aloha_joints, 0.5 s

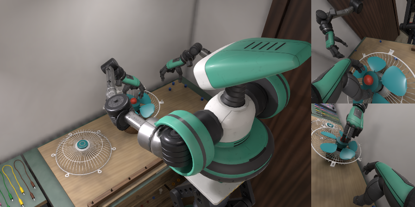R joints 34 45 -24 96 65 -73 -17, 527 -243 233, 0 1 -100, 77 64 1, 76, tips 15 1 124, 24 92 125, 6 92 125, -10 40 66, -21 39 60. L joints 77 8 -76 39 109 -82 -85, 546 -2 220, 1 0 -100, 37 93 0, 59, tips 15 -10 124, 23 -84 125, 6 -83 126, -10 -40 66, -22 -39 59. Torso joints 399. Base. Camera -349 637 1159, 56 -49 -67, -64 -77 4
[1.346, 0.134, -1.330, 0.687, 1.904, -1.429, -1.482, 0.61, 0.015, -0.010, 0.124, 0.023, -0.084, 0.125, 0.006, -0.083, 0.126, -0.010, -0.040, 0.066, -0.022, -0.039, 0.059, 0.593, 0.794, -0.422, 1.674, 1.143, -1.269, -0.298, 0.79, 0.015, 0.001, 0.124, 0.024, 0.092, 0.125, 0.006, 0.092, 0.125, -0.010, 0.040, 0.066, -0.021, 0.039, 0.060, 0.399, 0.000, 0.000, 0.000]

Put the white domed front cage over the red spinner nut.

[1.330, 0.495, -1.327, 1.107, 1.893, -1.279, -1.152, 0.61, 0.016, -0.009, 0.124, 0.023, -0.085, 0.125, 0.006, -0.084, 0.125, -0.010, -0.041, 0.066, -0.021, -0.039, 0.059, 0.593, 0.795, -0.421, 1.674, 1.144, -1.269, -0.300, 0.80, 0.015, 0.000, 0.124, 0.024, 0.093, 0.125, 0.006, 0.092, 0.125, -0.010, 0.040, 0.066, -0.021, 0.039, 0.059, 0.399, 0.000, 0.000, 0.000]
